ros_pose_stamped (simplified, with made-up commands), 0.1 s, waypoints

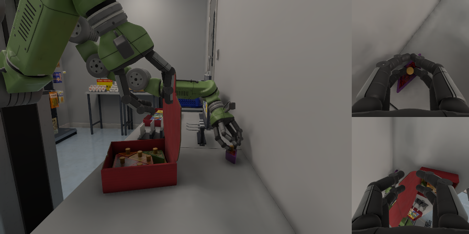R 541 -210 1029, 37 38 -85, -80 -33 -50, 24, tips 18 -20 146, 18 20 147, -18 20 147, -18 -20 146. L 737 123 824, 42 -52 -74, -78 -63 0, 0, tips 18 6 147, 18 -7 146, -18 -14 147, -18 14 147. Base. Camera 654 -579 1083, -19 96 -23, 98 20 1
right_pose: {position: {x: 0.5410, y: -0.2099, z: 1.0288}, orientation: {x: -0.813, y: 0.512, z: -0.060, w: 0.269}}
right_gripper: {position: 0.0238}
right_thumb: {thumb_x: 0.0184, thumb_y: -0.0198, thumb_z: 0.1463}
right_index: {index_x: 0.0184, index_y: 0.0200, index_z: 0.1467}
right_middle: {middle_x: -0.0184, middle_y: 0.0205, middle_z: 0.1465}
right_ring: {ring_x: -0.0184, ring_y: -0.0203, ring_z: 0.1465}
left_pose: {position: {x: 0.7369, y: 0.1225, z: 0.8236}, orientation: {x: 0.842, y: -0.401, z: 0.325, w: 0.155}}
left_gripper: {position: 0.0000}
left_thumb: {thumb_x: 0.0184, thumb_y: 0.0055, thumb_z: 0.1466}
left_index: {index_x: 0.0184, index_y: -0.0068, index_z: 0.1465}
left_middle: {middle_x: -0.0184, middle_y: -0.0144, middle_z: 0.1467}
left_ring: {ring_x: -0.0184, ring_y: 0.0139, ring_z: 0.1468}
base: {forward: 0.0000, left: 0.0000, turn_left: 0.000}

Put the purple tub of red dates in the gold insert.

right_pose: {position: {x: 0.5408, y: -0.2102, z: 1.0289}, orientation: {x: -0.813, y: 0.512, z: -0.061, w: 0.269}}
right_index: {index_x: 0.0184, index_y: 0.0199, index_z: 0.1459}
right_middle: {middle_x: -0.0184, middle_y: 0.0206, middle_z: 0.1471}
right_ring: {ring_x: -0.0184, ring_y: -0.0204, ring_z: 0.1464}
left_pose: {position: {x: 0.7290, y: 0.1219, z: 0.8341}, orientation: {x: 0.843, y: -0.399, z: 0.327, w: 0.154}}
left_thumb: {thumb_x: 0.0184, thumb_y: 0.0019, thumb_z: 0.1452}
left_index: {index_x: 0.0184, index_y: -0.0014, index_z: 0.1444}
left_middle: {middle_x: -0.0184, middle_y: -0.0080, middle_z: 0.1449}
left_ring: {ring_x: -0.0184, ring_y: 0.0071, ring_z: 0.1448}
base: {forward: -0.0003, left: 0.0004, turn_left: 0.000}
